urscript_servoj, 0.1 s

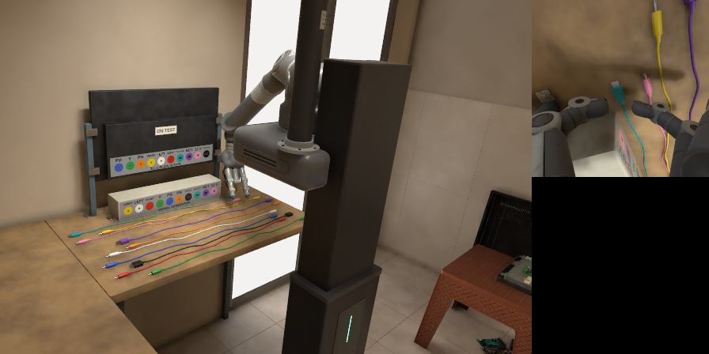R joints 40 84 34 64 146 -57 37, 663 -240 40, -4 1 -100, -94 33 4, 30, tips 0 -28 158, 30 125 157, 0 26 160, -30 125 157. Torso joints 974. Base. Camera -623 775 675, 69 -65 -33, -66 -74 8
servoj([0.7018, 1.4588, 0.5927, 1.1159, 2.5515, -0.9884, 0.6545])
rq_move(204)
set_thumb([0.000, -0.028, 0.158])
set_index([0.030, 0.125, 0.157])
set_middle([0.000, 0.026, 0.160])
set_ring([-0.030, 0.125, 0.157])
set_torso([0.974])
set_base([0.000, 0.000, 0.0000])

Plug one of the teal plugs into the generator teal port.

servoj([0.7004, 1.5041, 0.5945, 1.0884, 2.5170, -0.9609, 0.6678])
set_base([0.000, 0.000, 0.0001])
